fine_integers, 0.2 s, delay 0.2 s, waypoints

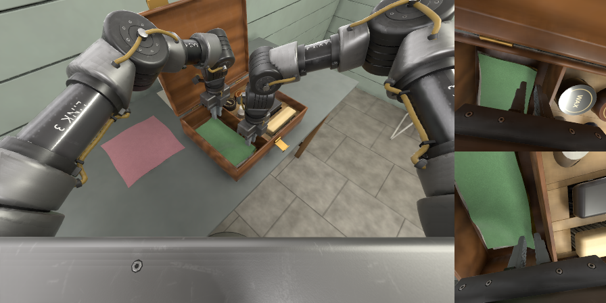R 504 -87 64, 0 0 -100, 69 -72 0, 16. L 641 44 63, 0 0 -100, 70 -72 -1, 16. Base. Head 0 57. Camera 120 0 585, 54 0 -84, 0 -100 0
50448,-8701,6380,-29133,-11710,-58,1634,64082,4437,6332,-29076,-11783,56,1631,0,0,0,6,9986

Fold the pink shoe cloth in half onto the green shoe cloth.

50448,-8701,7580,-29142,-11709,-28,1634,64082,4437,7732,-29165,-11672,-74,1631,-2,0,-5,6,9982
